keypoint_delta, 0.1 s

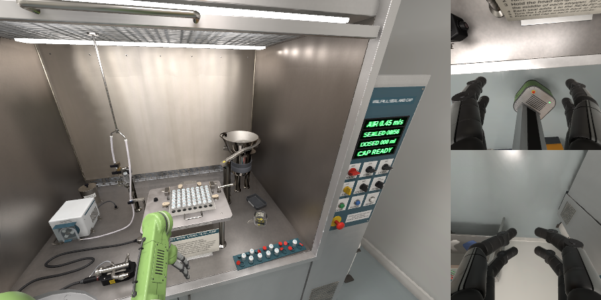R 421 675 107, 40 91 15, -35 0 94, 29, tips 18 -22 147, 18 22 146, -18 22 146, -18 -22 147. L -220 706 438, 0 100 0, 99 0 14, 126, tips 18 74 147, 18 -74 147, -18 -74 147, -18 74 147. Base. Head 27 24. Camera 850, 0 40 92, 100 0 0

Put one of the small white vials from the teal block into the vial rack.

R500500501502501496499501504i500500501m500500501r500500501 L500501501 B543502570
